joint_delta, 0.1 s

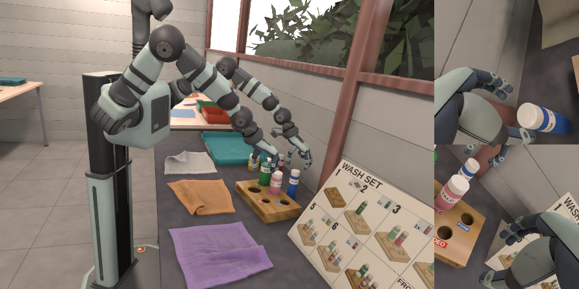R joints 144 8 25 107 12 -4 -19, 546 -81 205, 1 0 -100, 92 39 1, 49, tips 13 8 105, 20 70 105, 6 70 105, -8 34 55. L joints 125 -7 -3 73 -11 -14 -1, 665 125 159, -1 0 -100, -97 24 0, 55, tips 12 -6 105, 20 -73 106, 6 -73 106, -9 -34 55. Torso joints 716. Base. Camera 586 -918 578, -22 91 -34, 96 27 8

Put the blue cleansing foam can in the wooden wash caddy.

R500500500500500500500501t500500500i500500500m500500500r500500500 L497500500500500503499499t500499500i500501500m500502500r500500500 B500500500
